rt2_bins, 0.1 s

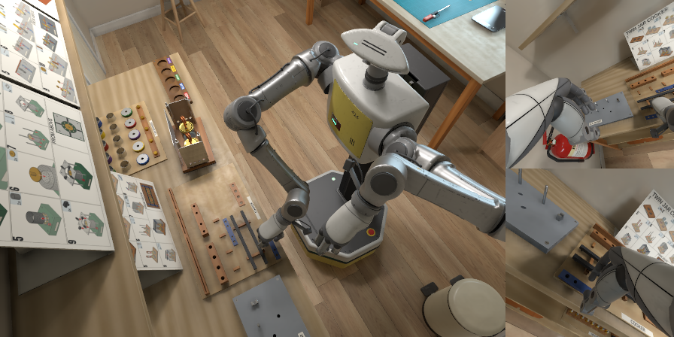R 522 188 879, 0 0 -100, 100 0 0, 10, tips 17 32 122, 18 70 124, 7 47 80, -11 44 71. L 426 363 1254, 0 0 -100, -96 -26 0, 35, tips 14 -25 134, 26 -77 136, 7 -77 135, -11 -43 71. Base. Camera 659 554 2061, -15 -50 -85, -90 42 -8

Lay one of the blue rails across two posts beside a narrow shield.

0 128 128 123 128 128 128 227 128 128 128 128 128 128 128 128 128 128 128 129 128 128 128 128 128 128 169 128 128 128 128 128 128 128 128 128 128 128 128 128 128 128
